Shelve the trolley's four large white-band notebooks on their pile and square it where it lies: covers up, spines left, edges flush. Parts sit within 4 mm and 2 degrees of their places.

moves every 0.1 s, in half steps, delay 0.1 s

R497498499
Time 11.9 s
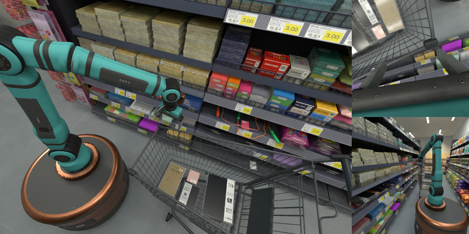C550 R502674384500600500413500549110

E490505
E465516
E432530
E406541
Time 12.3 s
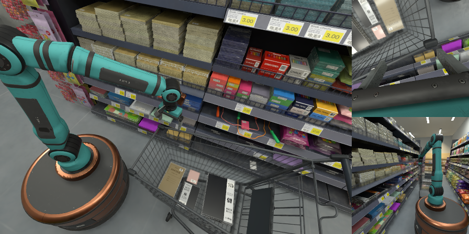C550 R502674384500600500413500549110

E398545
E410540
E440527
hold
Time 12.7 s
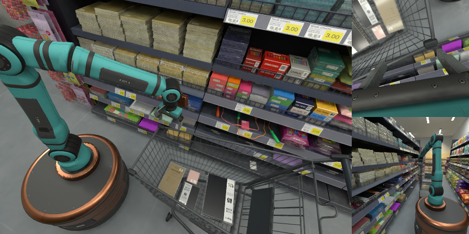C550 R502674384500600500413500549110

hold
hold
hold
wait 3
B499493500
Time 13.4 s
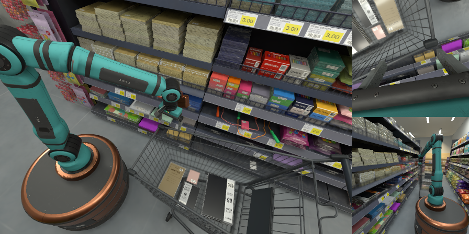C550 R502674384500600500413500549110

B496479500
R501498497 B492464500
B490453500
B489446500
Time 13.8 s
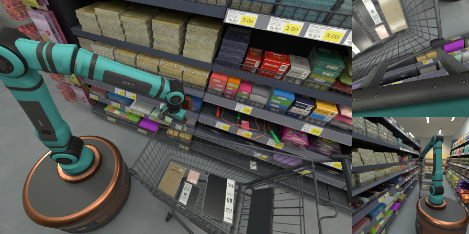C550 R508674379500600500413500549110

B489444500
B489448500
B491456500
B494468500
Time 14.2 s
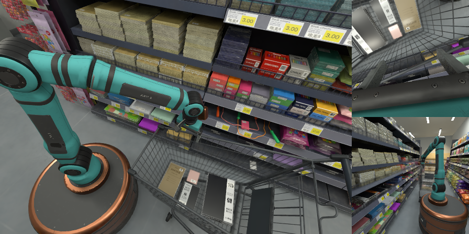C550 R526674363500600500413500549110

B497483499
hold
hold
hold
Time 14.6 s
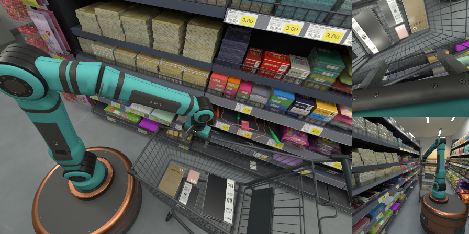C550 R533674357500600500413500549110

hold
R485498511
R469496527499498498500
R449494545501496497500
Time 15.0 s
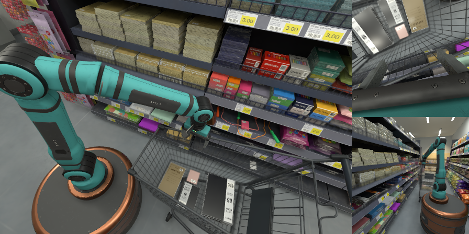C550 R533674358500600500413500549110

R433494561501496497500
R417494573501494497500
R406494586501494497500
R399492591502494495500
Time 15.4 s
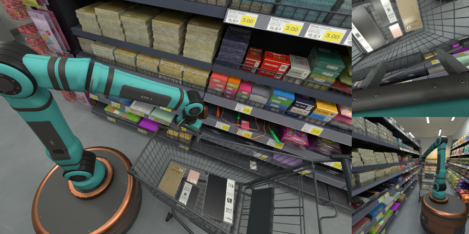C550 R523673367501600500412501547110

R395492593502494495500
R394494595502494495500
R393496595503494496500
R394500596503494496500
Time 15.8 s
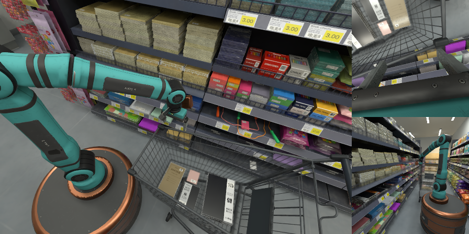C550 R506673383504600500410504544110

R393500595505494496500
R392504594504494494500
R391506592506494493500
R393508592506496493500
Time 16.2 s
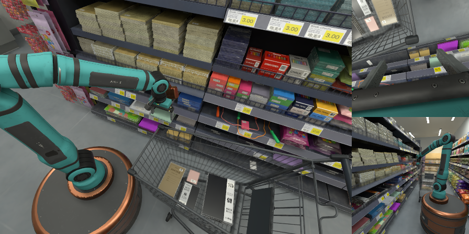C550 R489673398508600501409506541110

R392510592506496493500
R392514591507496490500
R391516590507496490500
R391520589508496490500
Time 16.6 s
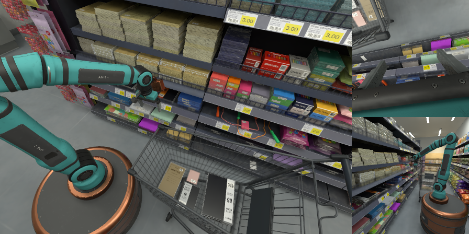C550 R473675412512599503408510539110

R391522588508498490500
R391524588508498490500
R391526587508498489500
R390530586510498489500
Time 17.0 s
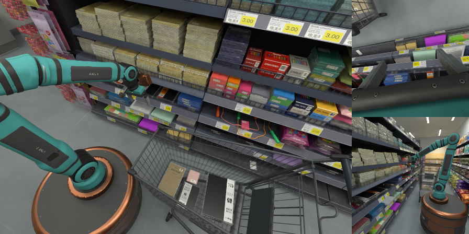C550 R455678427518598506409515538110

R390532585510498488500
R391534583512498488500
R392534584512498487500
R392536583511500487500
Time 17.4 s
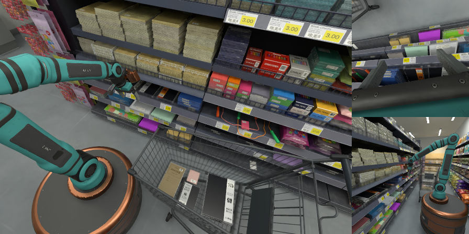C550 R435684443527596512410521538110

R391536584511500487500
R390536582514498488500
R389538583515498489500
R388538581515496491500
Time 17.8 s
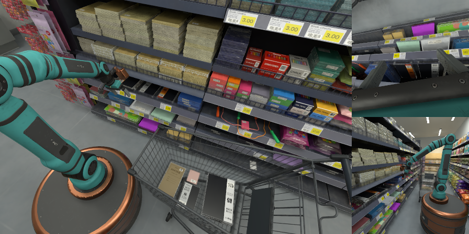C550 R417690457534592517412526539110

R386538582519496493500
R385538580520494494500
R384538578524492496500
R384538578526490499500
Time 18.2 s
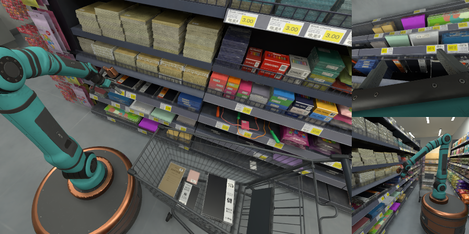C550 R399697470539588527412527540110

R384538578527488501500
R380538577531488503500
R379536575532486504500
R377536575536484506500
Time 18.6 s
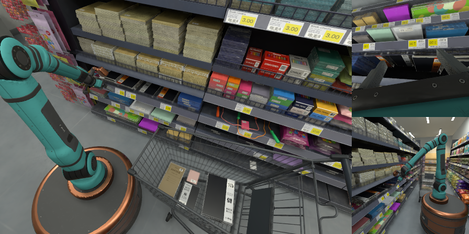C550 R382702482539583539411523539110

R376536574537484508500
R376538574539482509500
R377536572539482510500
R385532566536482509500
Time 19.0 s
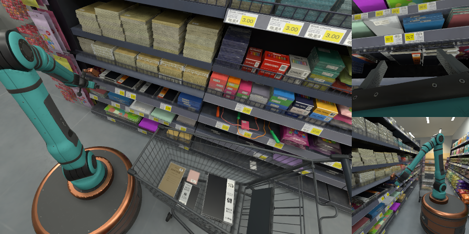C550 R362709494533574558407514535110

R397528558532484508500
R417522548526488507500
R436516537520490506500
R460508523514494503500
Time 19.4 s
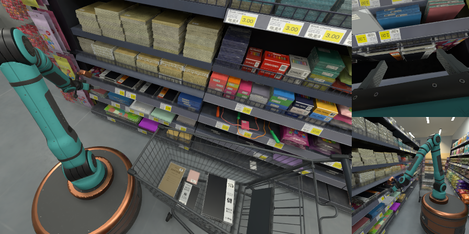C550 R342715506524562575404503528110

hold
hold
hold
hold
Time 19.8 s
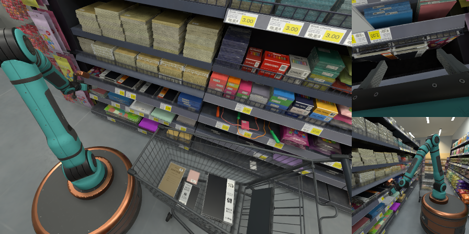C550 R337716509521558579403500525110

hold
hold
R503494498
hold
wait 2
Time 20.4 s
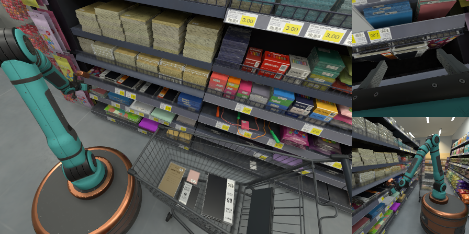C550 R337716509521557579403500525110

hold
R501504509506500499500
R502514522512502497500
R502526541522506494500
R501534556530508491500
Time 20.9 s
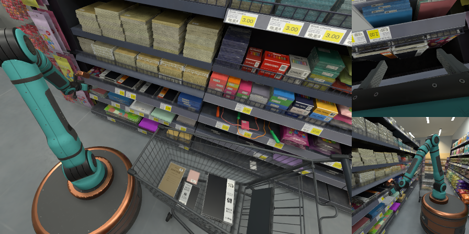C550 R337716510521556580403500525110

R503542567535510487500
R504546574537510487500
R503546574538510488500
R501542569537510490500
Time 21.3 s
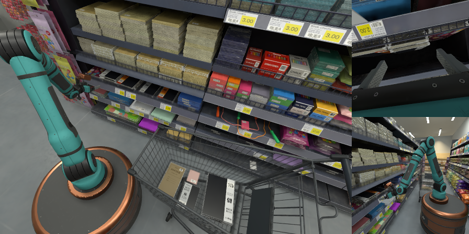C550 R338724521529539587405501531110

R502536554531508491500
R501526543525506493500
R502514524516504494500
hold
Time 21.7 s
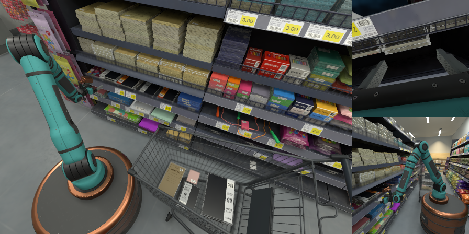C550 R338731531535521591407500536110

R501500502
hold
hold
R514492507500500497500
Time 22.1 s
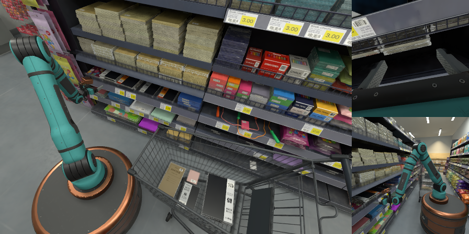C550 R338732533536517592407500537110

R529486515500500494500
R551480525502500490500
R566474533502500487500
R580470539504500483500
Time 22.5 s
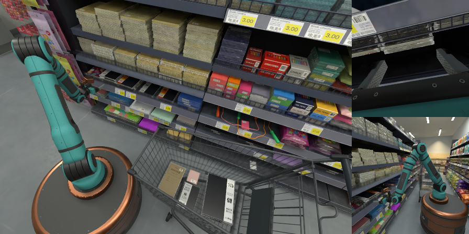C550 R342730535536516592407503536110

R588466545503498482500
R592466547504498480500
R589468549504500483500
R577478552504500486500
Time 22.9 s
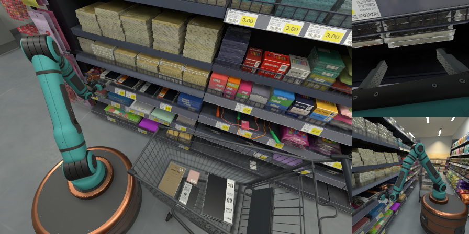C550 R356726543537511592407511536110

R562486555502500490500
R544496552
R530504546
R515514529501500499500
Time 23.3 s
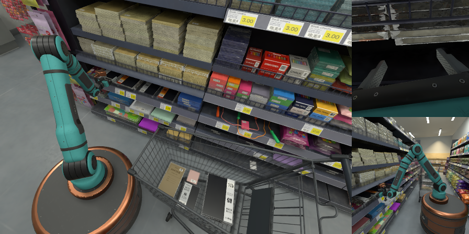C550 R367723552538508592408517536110

R508518515
R503514503
hold
R498504491
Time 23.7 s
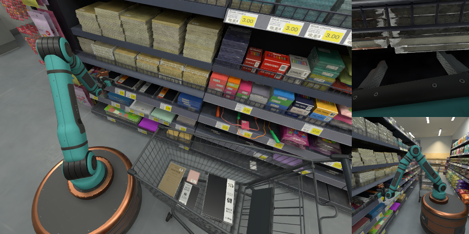C550 R369726556538507592408517536110

R495502483
R491502475
R489502470
R489502470
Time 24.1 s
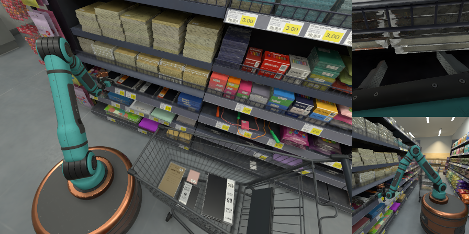C550 R369726555538506592408516537110

R487502468
R489502470
R490502471
R493502477
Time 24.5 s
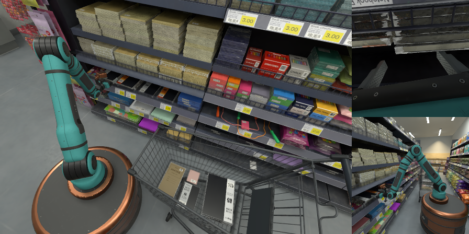C550 R367726550538506592408516537110

R494500484
R493490490
R489480491499498499500
R474482483503498503500
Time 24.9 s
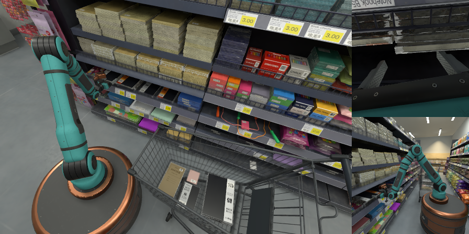C550 R366726548538506592409516537110

R460492480508500506500
R450512483511500509500
R446526494512500511500
R450536505512500513500
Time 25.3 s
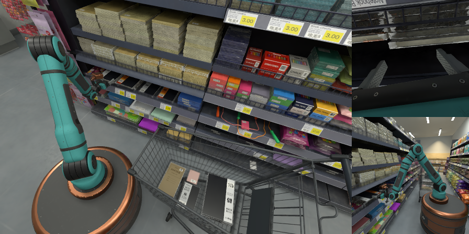C550 R360725545538504593408513537110

R453540510512500513500
R458538511509500513500
R468530510508500509500
R480518505
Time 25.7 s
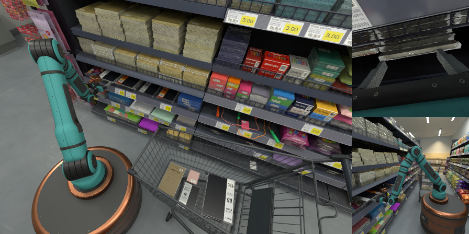C550 R353731546538501593408504538110

R490506501503500503500
R497500500
hold
hold
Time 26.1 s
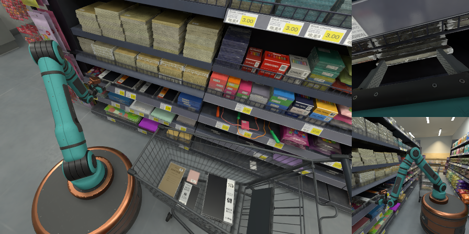C550 R349734547538500593407500538110

hold
R505496509
R510496520
R516498529
R517498531
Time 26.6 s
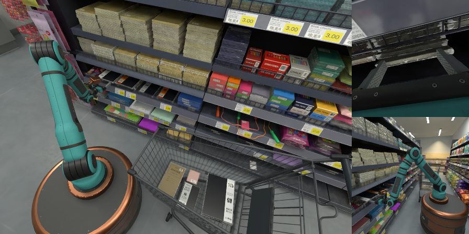C550 R350734548538500593407500538110

R516496529
R517496531
R516496529
R514496528
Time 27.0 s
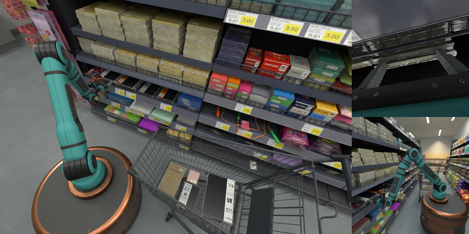C550 R353734554538500593407500538110

R513496526
R510496520
R506496513
hold
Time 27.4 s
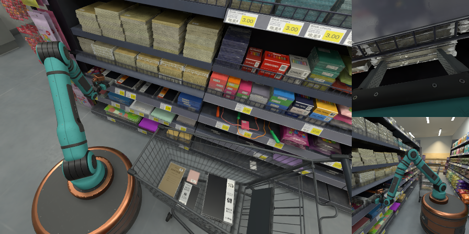C550 R355734558538500593407500538110

hold
hold
R497494484
R488492465
R478488437
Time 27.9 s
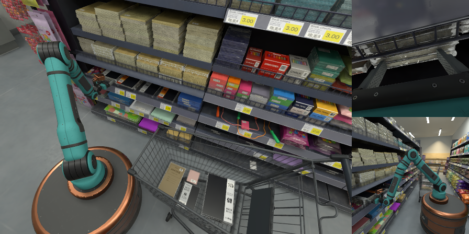C550 R355734559538500593407500538110

R472484415499500501500
R478474396496504504500
R490466385491508508500
R513454380485514511500
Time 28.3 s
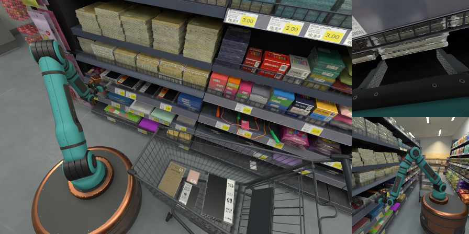C550 R351732546538501593407500538110

R535446382480518513500
R554440386476522518500
R564436389472524520500
R571434391473526521500
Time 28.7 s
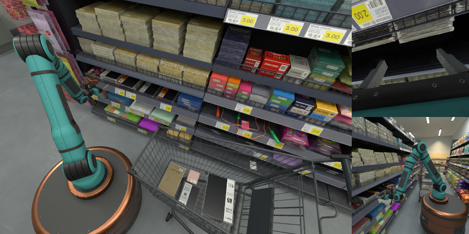C550 R355725527545513588411498546110

R573434391472526520500
R574436393472526521500
R575438391473526522500
R576438392472526522500
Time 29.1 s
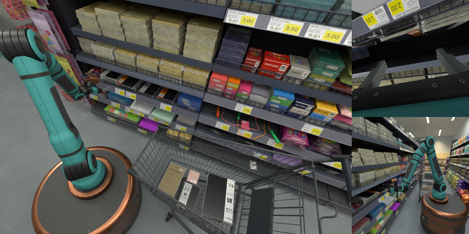C550 R367714509554532578419496559110

R578440391474526521500
R582442393475524522500
R584444393478524522500
R585446396479524523500
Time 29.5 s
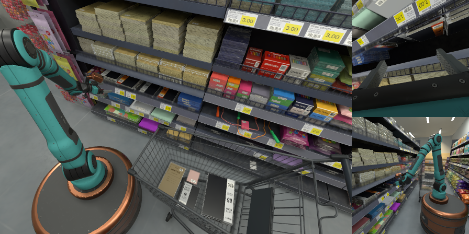C550 R380705492560549563429496570110

R588448396480524521500
R590450396482524520500
R592452398484524521500
R593454397485522520500
